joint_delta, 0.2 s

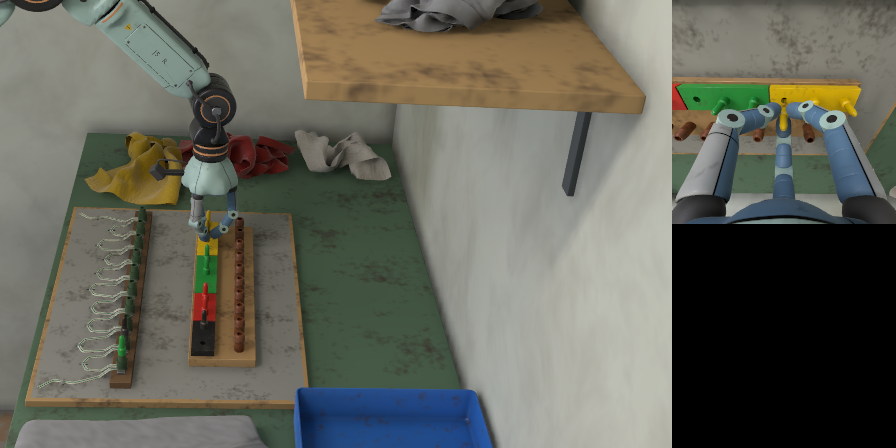R joints -8 48 82 -2 45 -50, 574 84 878, 0 -1 -100, 51 86 0, 6, tips 0 -12 146, 10 6 146, -9 5 146. Torso joints 306. Base. Camera 556 -1575 1861, 13 86 -50, 99 -10 8

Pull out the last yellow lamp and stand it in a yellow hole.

R500501501502496498494t500515492i481487487m517491489
